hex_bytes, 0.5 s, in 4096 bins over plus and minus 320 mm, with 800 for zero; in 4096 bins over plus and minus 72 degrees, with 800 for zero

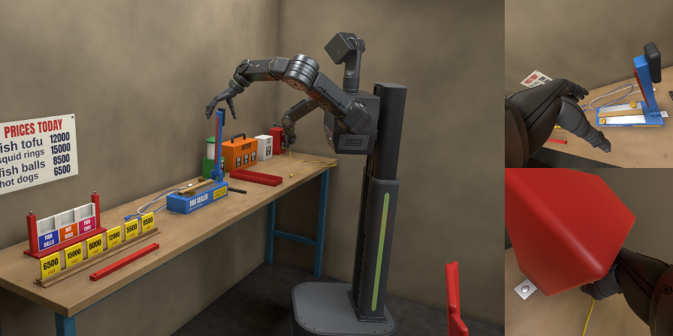R 224 583 2670, -10 99 -9, 34 12 93, 5, tips 10 30 104, 20 50 105, 6 44 105, -9 36 47, -18 35 43. L -107 273 1768, 0 100 0, 100 0 0, 81, tips 13 10 103, 18 -89 104, 3 -90 105, -11 -90 102, -24 -88 86. Base. Camera 627, 1 26 97, 100 -4 0

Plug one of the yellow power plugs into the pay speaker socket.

7EB7FD802800800800FFF8008008008008008008008008008008008008008008008007FD801800800800000800800800800800800800800800800800800800800800800800800
